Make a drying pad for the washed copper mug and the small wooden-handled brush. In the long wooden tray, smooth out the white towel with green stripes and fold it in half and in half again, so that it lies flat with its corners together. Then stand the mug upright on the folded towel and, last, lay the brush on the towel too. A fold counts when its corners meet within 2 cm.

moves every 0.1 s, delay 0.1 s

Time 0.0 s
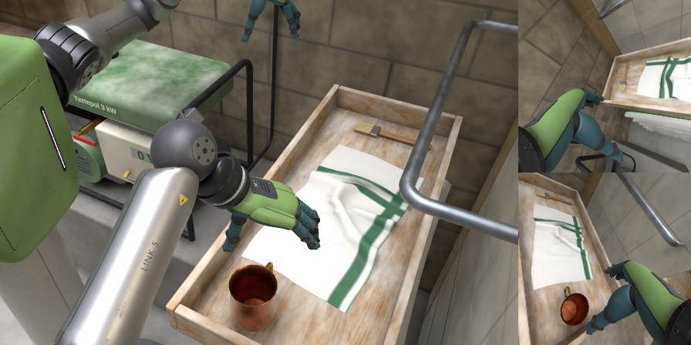C542 R502626353501600501597499524096t515488623i521606624m504606625r487607622l472604602e447610273 L506609487499600500403499476096t515512623i521394624m504394625r487393622l472396602e425611521

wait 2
Li501500500r500511501l500502501
Li502500500m501500500r500542494l502524507
Li502500500m502500500r502563467l506554496
Lr503551448l507561468
Ll505539455
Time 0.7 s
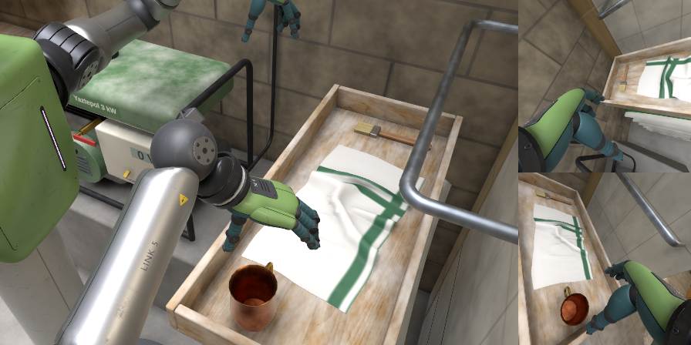C542 R502626353501600501597499524096t515488623i521606624m504606625r487607622l472604602e447610273 L506609487499600500403499476096t515512623i523395624m505394625r488449603l476437606e425611521

Ll501511465
Ll500499484
Lr500500495l500499494
Ll501500497
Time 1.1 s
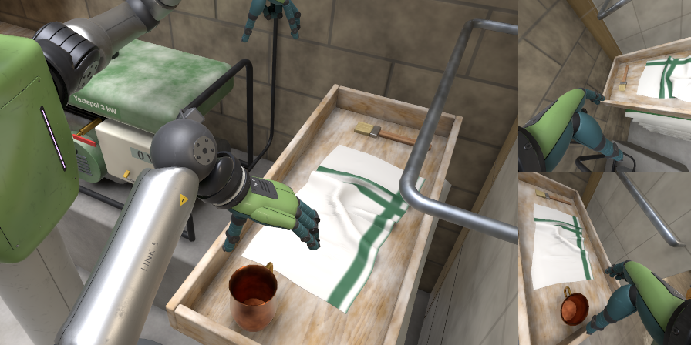C542 R502626353501600501597499524096t515488623i521606624m504606625r487607622l472604602e447610273 L506609487499600500403499476096t515512623i523394624m506394625r490460570l478461562e425611521

Ri501500500r500489501l500498501
Ri502500500m501500500r500458494l502476507
Ri502500500m502500500r502437467l506446496
Rm502500500r503449447l507439468
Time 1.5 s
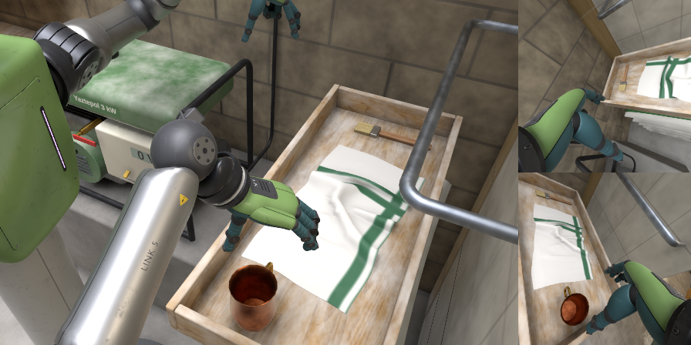C542 R502626353501600501597499524096t515488623i522605624m504606625r487577620l473589608e447610273 L506609487499600500403499476096t515512623i523394624m506394625r490460567l479461560e425611521

Rr502476456l505461455
Rr501496479l501489465
Rl500501483
Rr500500498
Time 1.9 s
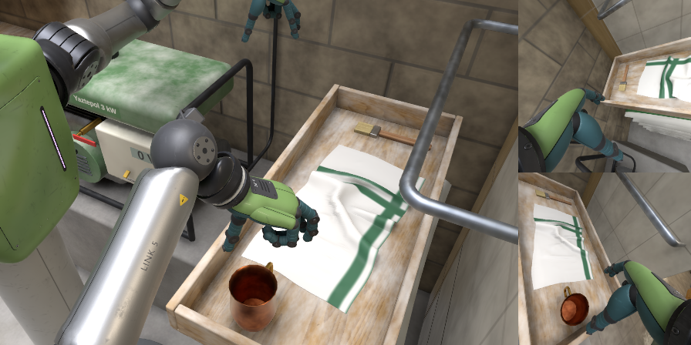C542 R502626353501600501597499524096t515488623i523606624m506606625r490539570l478539564e447610273 L506609487499600500403499476096t515512623i523394624m506394625r490460567l479461560e425611521

Rr500501496l501500497
L501501501
Rr500500498 L503503501499501501500
Rr500500499 L504506502498502501500
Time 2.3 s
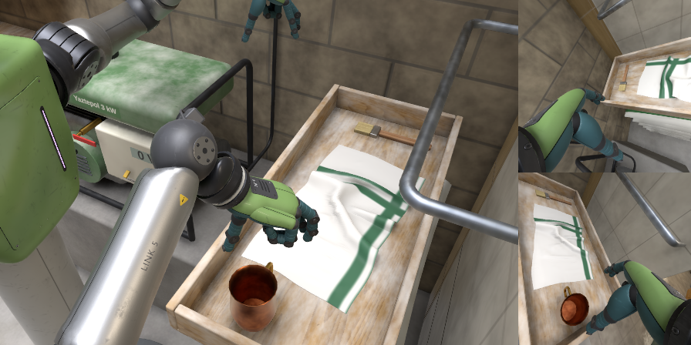C542 R502626353501600501597499524096t515488623i523606624m506606625r490540567l479539560e447610273 L506610488499600500403499476096t515512623i523394624m506394625r490460567l479461560e425611521

L506508503497502501500e502508498
L508510504497503501500e504510497
L510511503497504501500e504510497
L512514503496504502500e504510497
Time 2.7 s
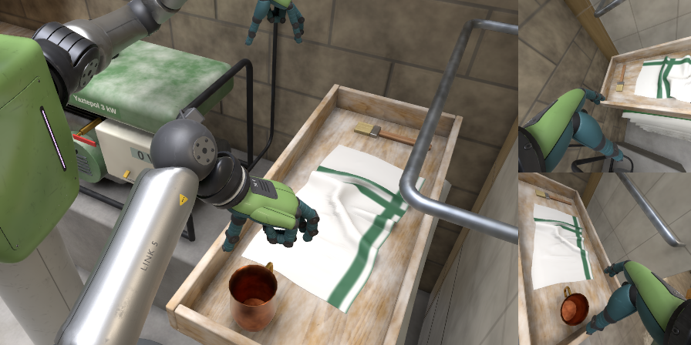C542 R503626353501600501597499524096t515488623i523606624m506606625r490540566l479539560e447610273 L509614489497600496402496480096t515512623i523394624m506394625r490460567l479461560e426614520

L514516502495505502500e505511496
L516519501495506501500e507513495
L517521499494507501500e508515494
L520522497494508501500e511515493
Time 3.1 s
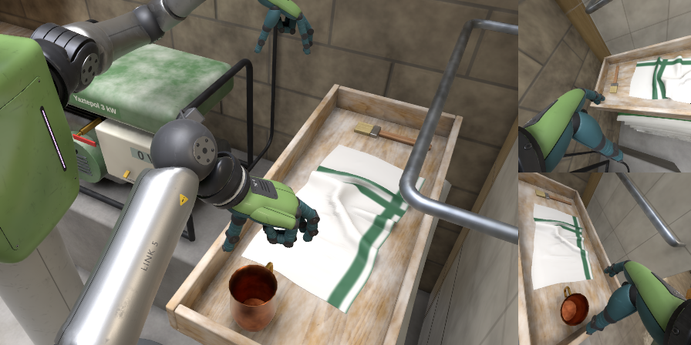C542 R502626353501600501597499524096t515488623i523606624m506606625r490540566l479539560e447610273 L515621489494599489401492489096t515512623i523394624m506394625r490460567l479461560e429619518

L522523494495508501500e513514492
L524524491495509500500e515514491
L525525488495510500500e517514490
L526524485495510499500e519513489
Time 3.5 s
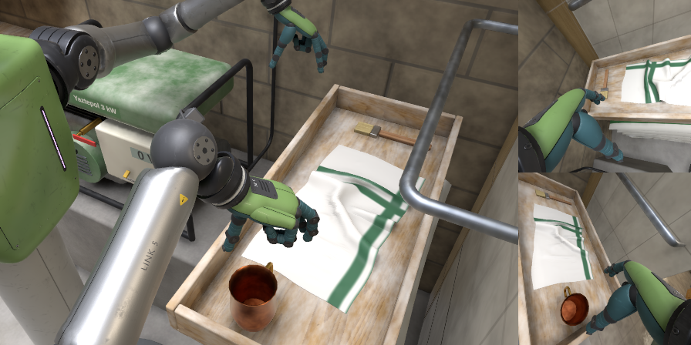C542 R502626353501600501597499524096t515488623i523606624m506606625r490540566l479539560e447610273 L525631486490598482400490503096t515512623i523394624m506394625r490460566l479461560e436625514

L528524481496510499500e521511487
L529523478497511498500e523509486
L529521476498511498500e524507486
L529518475499511497500e524503486
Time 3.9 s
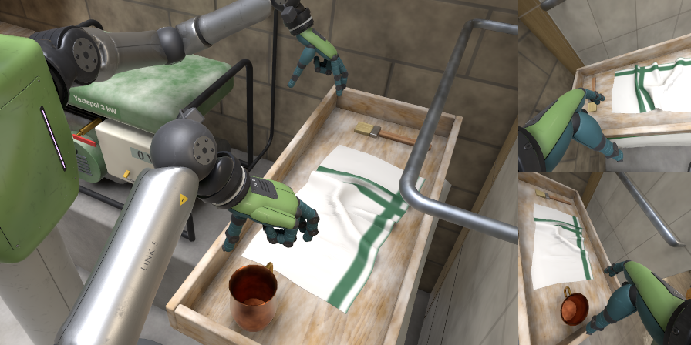C542 R502626353501600501597499524096t515488623i523606624m506606625r490540566l479539560e447610273 L537641477488597478402492520096t515512623i523394624m506394625r490460566l479461560e446629509

L529516474500511496500e524500486
L529514474501511496500e524498485
L527511475502510496500e524496485
L525507476503510495500e522493486
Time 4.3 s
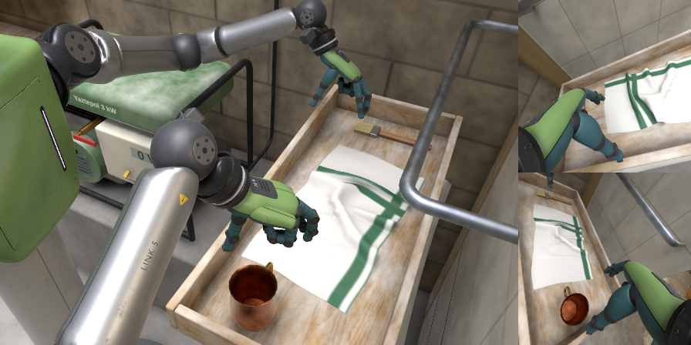C542 R503626353501600501597499524096t515488623i523606624m506606625r490540566l479539560e447610273 L549648466489598481407496536096t515512623i523394624m506394625r490460566l479461560e457628502

L524505478504509495500e521491487
L523503480504508495500e520490487
L521501483504507495500e518489489
L519499486504507495500e516489490
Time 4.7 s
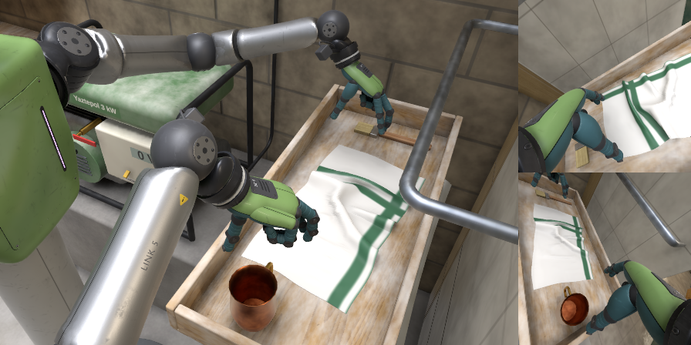C542 R503626353501600501597499524096t515488623i523606624m506606625r490540566l479539560e447610273 L560650457493599488412500548096t515512623i523394624m506394625r490460566l479461560e465624496

L517498489505506496500e514489491
L515497491505505496500e511489492
L512497492504504496500e509491494
L510497495503503497500e507492495
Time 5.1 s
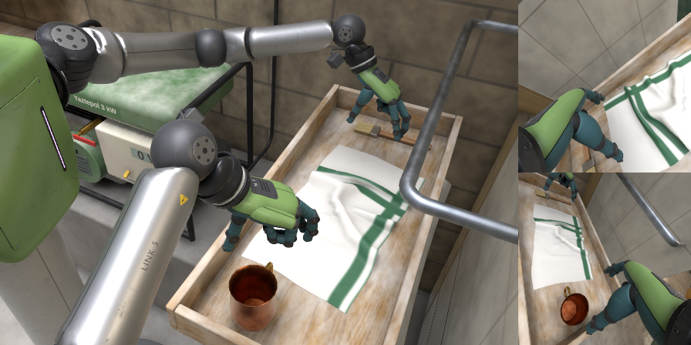C542 R502626353501600501597499524096t515488623i523606624m506606625r490540566l479539560e447610273 L567649452499600495417501556096t515512623i523394624m506394625r490460566l479461560e471619493

L508497497502502498500e505494496
L505498498502502498500e503496497
L502499498e502498499
L501499499
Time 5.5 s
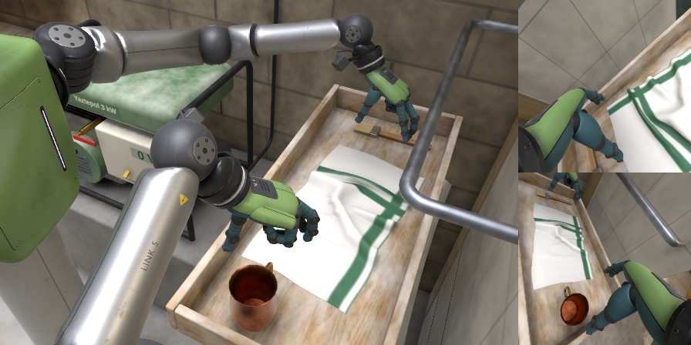C542 R502626353501600501597499524096t515488623i523606624m506606625r490540566l479539560e447610273 L570648451501600499419502559096t515512623i523394624m506394625r490460566l479461560e473617491

hold
hold
R503504504500504500500t500504501i500493501m500496500 L500504500t500496501i500507501m500504500
R506508509500508500500t500509501i500488501m500491500 L500507500t500491501i500512501m500509500
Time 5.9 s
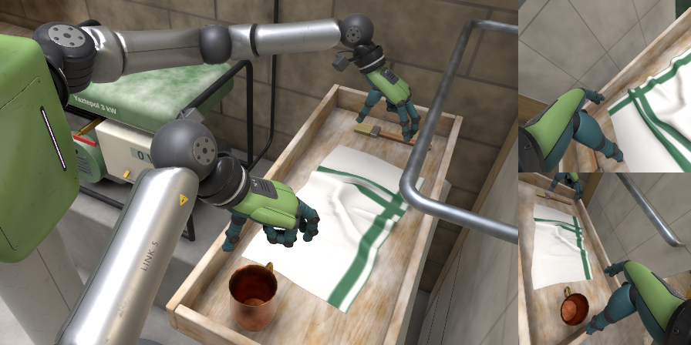C542 R503626353501600501598499522096t515489623i523604625m506606625r490540566l479539560e447610274 L570649451502600499419502559096t515511623i523396625m506395625r490460566l479461560e473617491

R510513514500511500500t500511501i501486501m500488500 L500511501t500489501i501514501m500512500
R512516517499514499500t500512500i501495500m500488500 L500513500t500488500i501505500m500512500
R513517519499515499500t500505500i500496500m500495500 L500515500t500495500i500504500m500505500
R512517519500515499500t500505500m500495500 L500515500t500495500m500505500
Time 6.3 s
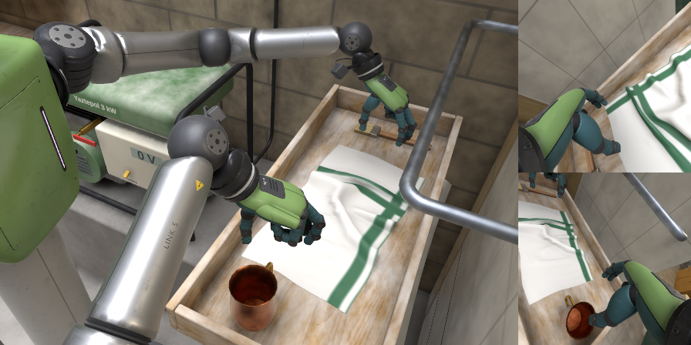C542 R508632360501600500600499503075t515502624i524592626m506592625r490540566l479539560e453612283 L570654451502600499419502559075t515498624i524408626m506408625r490460566l479461560e472619491

R512517518500515500500t500507501i500496500l500500499 L500514500t500493501i500504500r500499499l500500499
R513517518500516500500t500502500i500499500m500498500l500500499 L500514500t500498500i500501500m500502500r500499500
R513517519500516499500l500501500e513496527 L501514500
R513517518499515499500l500500501e512490526 L500515500
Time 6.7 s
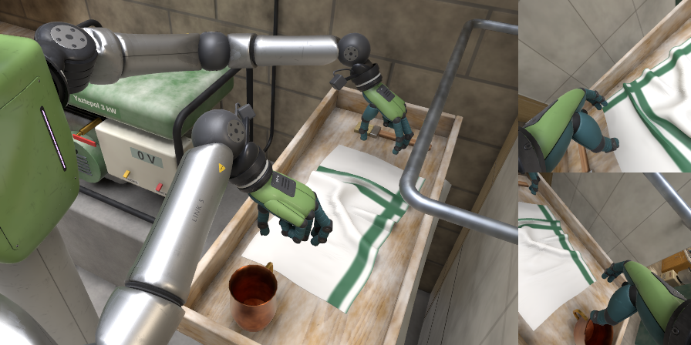C542 R513640368501600500598499479069t515505625i524589626m506590625r490540566l479539559e459613295 L571660451502600499419502559069t515495625i524411626m506411625r490460566l479461559e471622491

R513516518499515499500e511494529 L500515500
R513517518500515499500e509502531 L500514501
R513520518500516499500 L500514500
R512526518500515500500e507503532 L500515500
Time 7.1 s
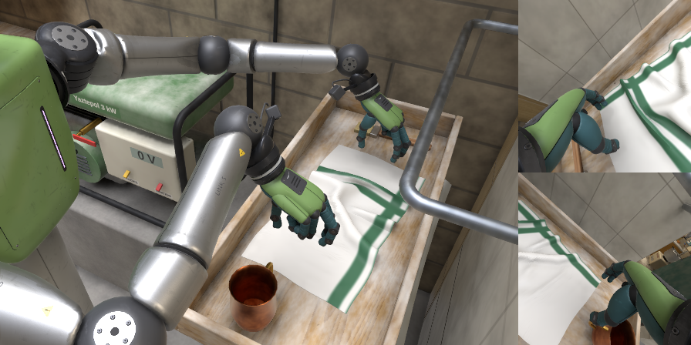C542 R519648376502600499590498457070t515504624i524589626m506590625r490540566l479539560e463613308 L570667451502600499419502559070t515496624i524411626m506411625r490459566l479461559e471624491

R510536515500512500500e505496525 L500515500
R508543510500509499500e503499518 L500514500
R504545505500505499500e500511512 L500513500
R501540502e496523506 L500512500
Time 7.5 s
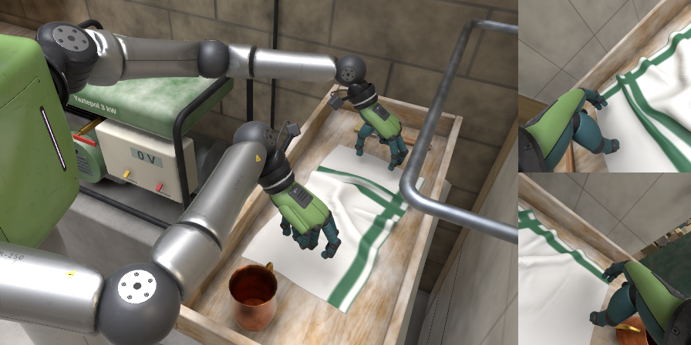C542 R522665381502600499583498445070t515504624i524589626m506590625r490540566l479539560e464615317 L571673451502600499419502559070t515496624i524411626m506411625r490459566l479461559e471626490

R500533500 L500509500
R500522500 L500506500
R500511500 L500503500
R499504500
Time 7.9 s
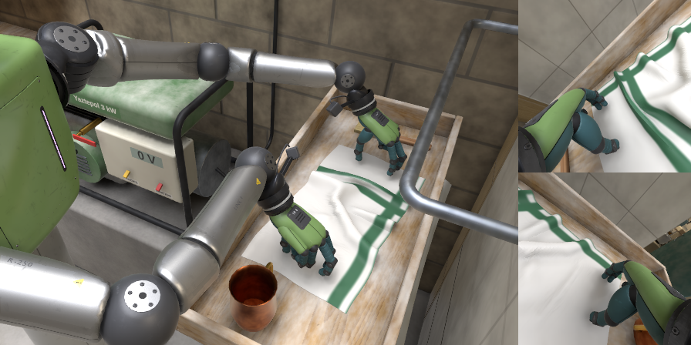C542 R523675381502600499583498445070t515504624i524589626m506590625r490540566l479539560e463621318 L570676451502600499419502559070t515496624i524411626m506411625r490459566l479461559e470627489

hold
L500500500
hold
R500502500 L500502500500499500500
R500504500 L500504500
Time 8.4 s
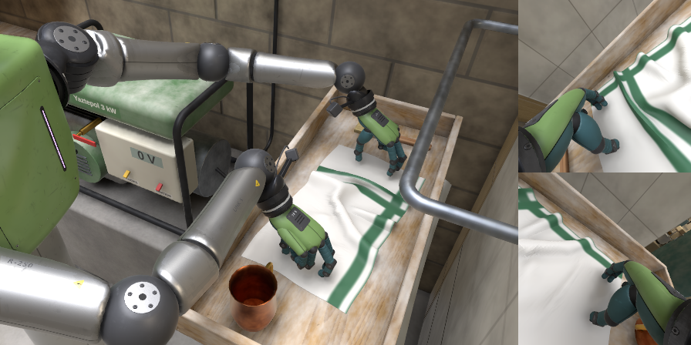C542 R522676381502600499583498445070t515504624i524589626m506590625r490540566l479539560e463622318 L571676451502600499419502558070t515496624i524411626m506411625r490459566l479461559e470627489

R500506500 L500506500
R500507500 L500507500
L500507500
R499505500 L501505500
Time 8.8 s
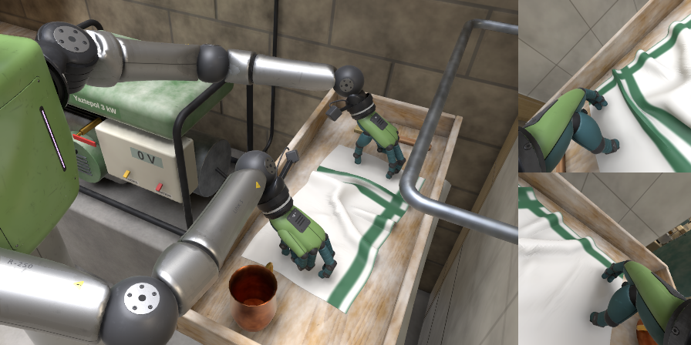C542 R523677381502600500583499445071t515504624i524589626m506590625r490540566l479539560e462622318 L570678451502600499419502558071t515496624i524411626m506411625r490459566l479461559e470628489

R499504500 L500504500
R500503499 L500504501
R502503499499499500500 L500504505500498500500
R504503498499498500500 L501504510500497500500
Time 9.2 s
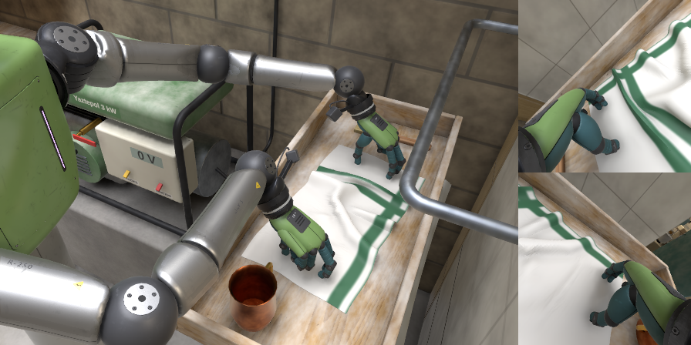C542 R523677381501600500584499445071t515503624i524589626m506589625r490540566l479539560e463622318 L571678452501600499418502557070t516496624i524411626m506411625r490459566l479461559e470628489

R507503497499497499500t500502501 L501504516500495500500t499499500
R509502496500497499500m501500500 L502503521500494500500
R510502496500496500500 L504503523500494499500t498500500
R509503496499496500500t500506500i500499500m500498500l500500499 L506503522499495499500
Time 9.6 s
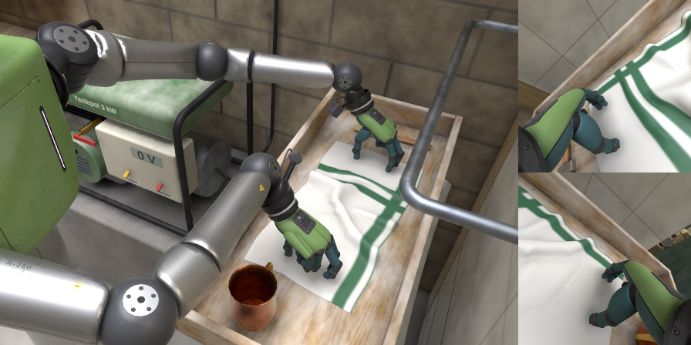C542 R526677380501600500586499449073t515501625i524589626m507589625r490540566l479539560e463622317 L572678459501600499414501550069t516495624i524411626m506411625r490459566l479461559e469628491

R508503497499496499500t501510500i500496500m500496500r500501498l500500498 L506504520499496500500t497501501
R507502498500497499500t501515500i500494500m500494499r500500497l501500497 L506504517500497500500
R505502498500498499500t501515500i500494500m500494499r500500497 L506504514
R503502499499498499500t501510500i500495500m500495500r500500497l501501497 L505503510500499499500t497500500
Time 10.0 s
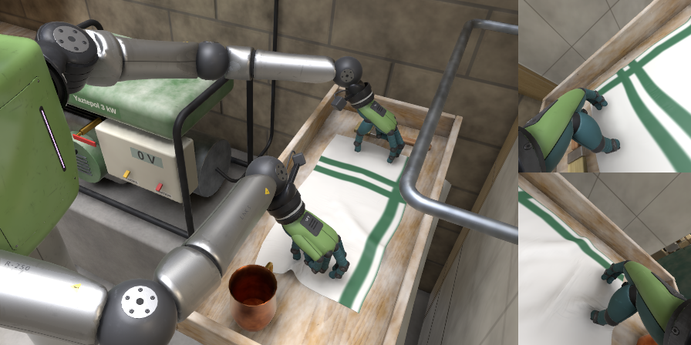C542 R528676379501600500589499453057t515511625i524584626m507583624r490540563l479539557e463621316 L574678466501600499411501546071t516497625i524411626m506411625r490459566l479461559e470627490

R502497500t500492500i500506500m500506501r500500502l500500502 L502498506
R501493500t500488500i500507500r500500502l500500502 L501493503t497498499
R500489500t500489500 L500488501t499499499
R500487500t500497500r500500502l500500501 L500487499t501500500
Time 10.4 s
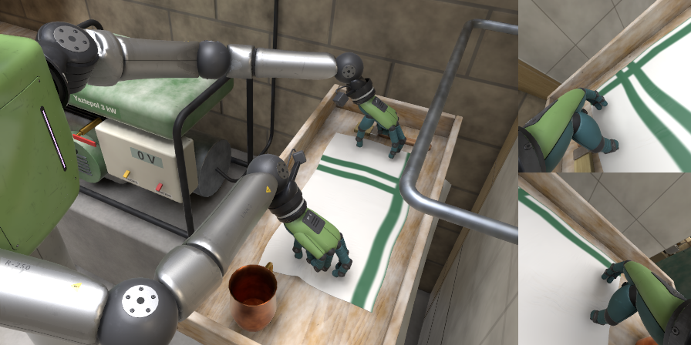C542 R529674379502600499589498455070t515503625i524589626m507588625r490540565l479539558e463620316 L575675468502600499411502546070t513495624i524411626m506411625r490459566l479461559e470626491

R501491500t500501500l500500501 L500492500t502501500
hold
L500499500t501500500
hold
R499501500t500502500i500498500m500497500 Lt500498500i500502500m500503500
R495500501t500507500i500492500m500492500 L496500503t500492500i500508500m500508500
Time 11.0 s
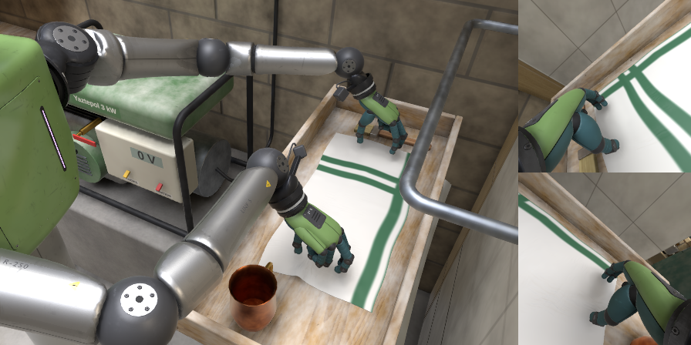C542 R529672379502600499589498455070t515504625i524589626m507589625r490540566l479539559e463619316 L575673468502600499411502546070t515496624i524411626m506411625r490459566l479461559e470625491

R490500502501500501500t500511500i500489500m500488500 L491499507500500501500t500488500i500511500m500512500
R485499504t500511500i500489500m500488500 L487499511501500501500t500489500i500511500m500512500
R482499505t500510500i500488500m500488500 L484500513501500501500t500490500i500512500m500512500
R480500506500501501500t500509500i500495500m500495500 L482500515t500490500i500505500m501505500
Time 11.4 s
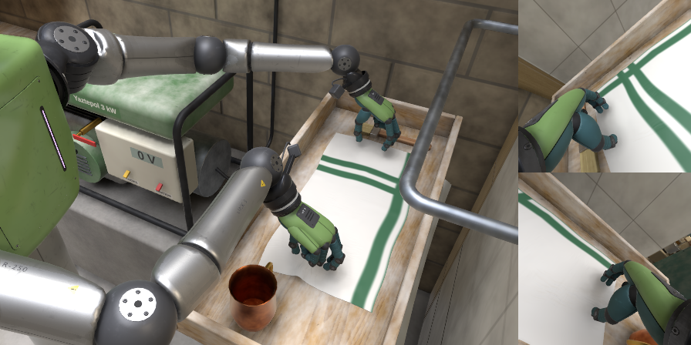C542 R524671380501600500589499455047t515515625i524577626m507576625r490540566l479539559e463620314 L570673471501600500411501546046t515484625i524423626m506424625r490459566l479461559e465625496

R480502506t500508500i500494500m500495500e499501498 L481501515500500501500t500496500i500506500m501505500
R481503505500500501500t500503499i500496499m500497499r500500499 L482503514t500497500m500503500
R482504504t501512497i499490498m499491498r500500498l500500498 L483504513m500502500
R483505505t500501500i500499500m500499500r500501500l501500500 L484505512t501491498i500505499m500505499r500500498l500500499
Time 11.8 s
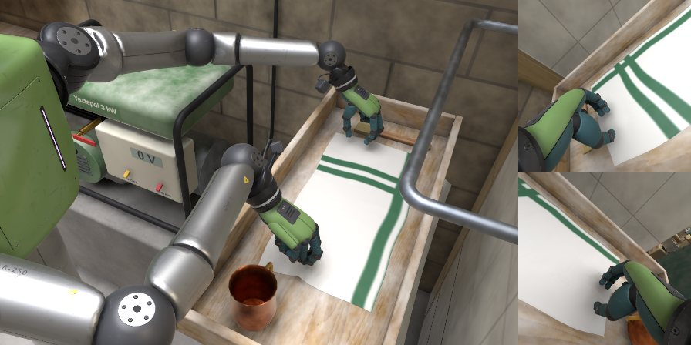C542 R515672383500600500589500454031t515523624i524569625m507569625r490540566l479539559e462621313 L562674477500600500411500546033t515478625i524430626m506430625r490459566l479461559e458623503

R484505505t500508499i500497500m500497500r500500499l500500499 L486505512t500498500i500502500m500501500r500501500l500500501
R487504504t499496501i501504501m500504501r500500501l500500501 L489504509i500499500l500500501
R491502502 L492503506i500498500m500498500r500500501l500500501
R496501501 L496501503
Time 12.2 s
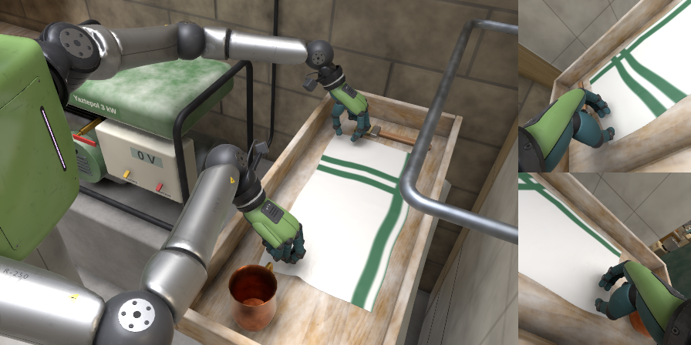C542 R509674384500600500589500454025t515528624i524567625m506567625r490540565l478539559e461624313 L557676482500600500411500546028t515475624i524431625m506432625r490460566l479461560e453621507

Ri500501500
L500500500
hold
R500501500 L500501500
R500505500 L500505500
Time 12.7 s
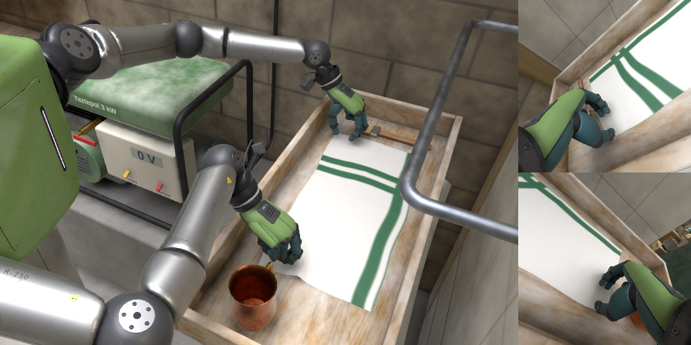C542 R508674384500600500589500454030t515524624i524569625m506569625r490540566l478539559e461624313 L556676482500600500411500546030t515476625i524431625m506431625r490460566l479461560e453621507

R499509500 L499510500
R499510500 L499510500
R499509500 L499508500
R500508500 L500507499
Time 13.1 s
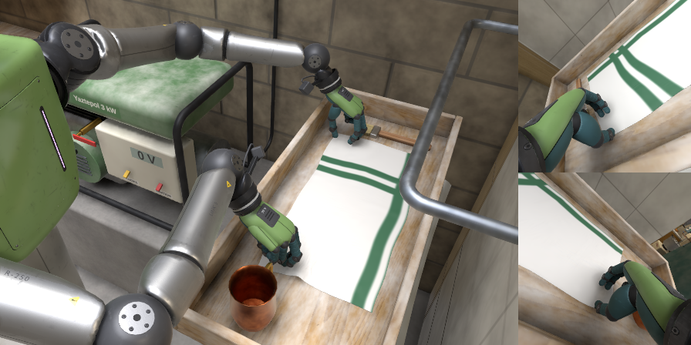C542 R508677385500600500589500454029t515525624i524569625m506569625r490540566l478539559e461625314 L556679482500600500411500546029t515475624i524431625m506431625r490460566l479461560e453622507

R500505500500500501500
Rt501499501
hold
Lt501501500
hold
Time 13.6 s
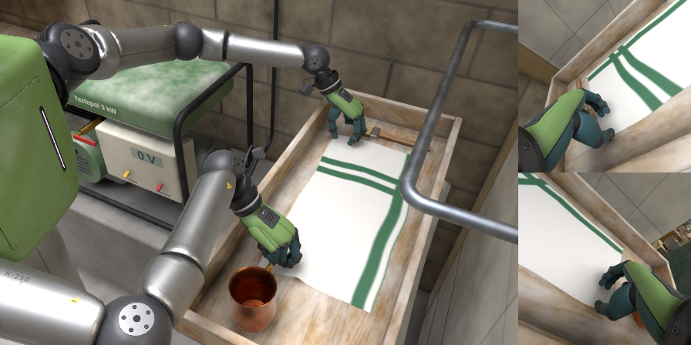C542 R508677385500600500589501454029t515525624i524569625m506569625r490540566l478539559e461626314 L556679482500600500411500546030t515476624i524431625m506431625r490460566l479461560e453622507

hold
R500504500500500501500t501498500 L500504500501500501500
R500504500501500502500 L500504500501500502500
hold
Rt501498501i500500501
Li500499501
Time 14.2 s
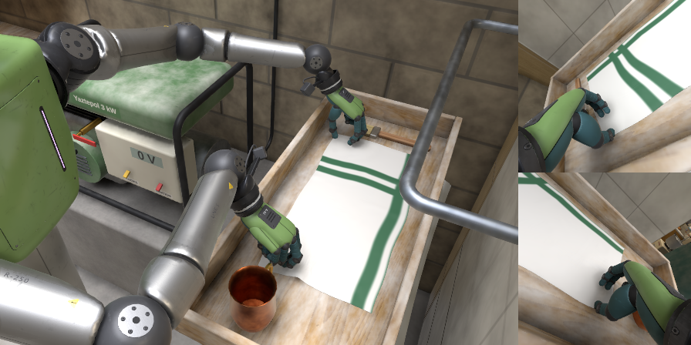C542 R508677385499600501589502454030t515524625i524569625m506569625r490540566l478539559e461626313 L556679482499600501411499546030t515476624i524431625m506431625r490460566l479461560e453622506

hold
Lt502500500m500499501
R499505500500500500500 Lm500500501
R499505500499500500500 L499507500500501500500
R500506500499500500500 Li500498500
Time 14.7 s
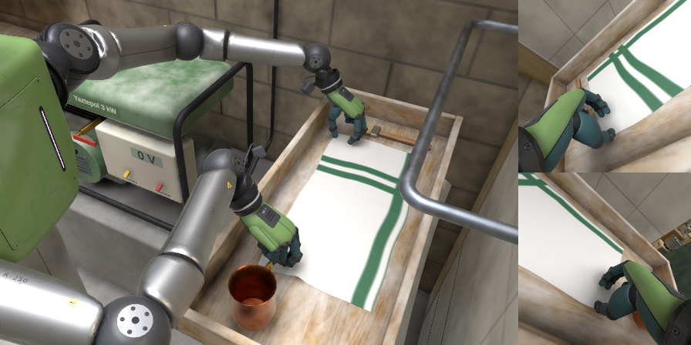C542 R508676384500600501589501454030t515524625i524569626m506569625r490540566l478539559e461625313 L556678482500600500411500546029t516476624i524432625m506431625r490460566l479461560e453622507

Rt501498500 Lm500499500
Ri500501500 Lt500500501i500497501
L499506500
Rt501499500
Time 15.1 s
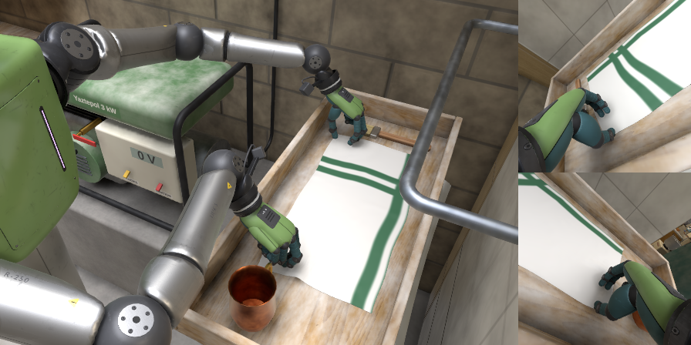C542 R508677384500600501589500454030t515524625i524569626m506569625r490540566l478539559e461626313 L556679482500600500411500546029t516475625i523431626m506430625r490460566l479461560e453622507

Ri500501500 Li501498500
Rt500505500i500495500m500496500 Lt500495500i500505500m500504500
R500504500i500494500m500495500 Lt499494500i500506500m500505500
Rt500505500i500494500 L500505500t499494500m500505500
Rt500506500i500493500m500495500 Lt500493499i500507499m500505500
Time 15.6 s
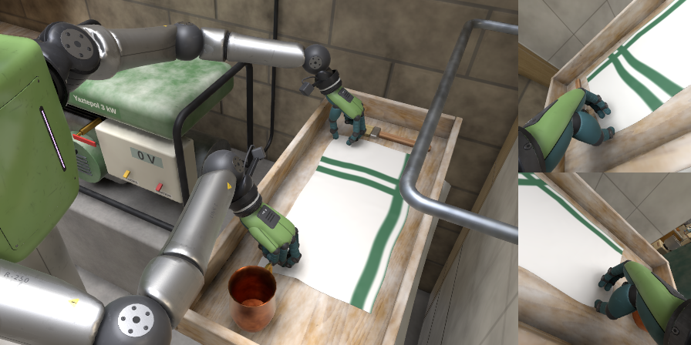C542 R508677385500600501589501454022t515527625i524564626m506565625r490540566l478539559e461626313 L556679482499600500411499546021t515472625i524435626m506435625r490460566l479461560e453622507

R500504500i500494500m500495500 Lt500493499i500507499m500505500
Rt500505500i500493500m500495500 Li500506500m500505500
Rt500506500i500493500m500495500 Lt500495500i500505500m500505500
R500504500t500506499i500493499m500495500 Lt500495500i500505500m500505500
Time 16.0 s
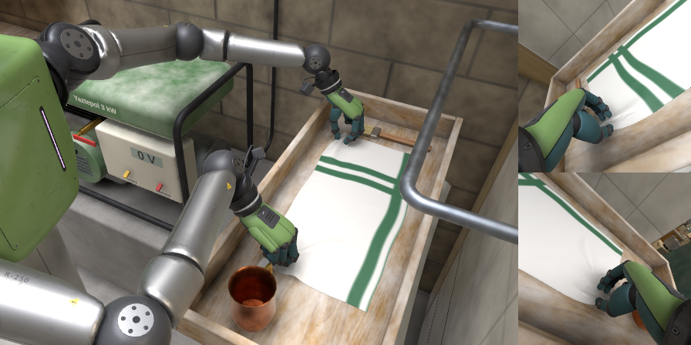C542 R508677385500600501589500454012t515532625i524557626m506559625r490540566l478539559e461626313 L556679482499600500411499546009t515466625i524442626m506441625r490460566l479461560e453622507

Rt500507499i500492499m500495500 Lt500495500i500506500m500505500
Rt500506500i500493499m500495500 L500505500t500494500i500505500m500505500
Ri499494499m500495500 L500505500t500494500i500506500m500505500
R500504500t500505500m500495500 Lt500493500i500506499m500505500
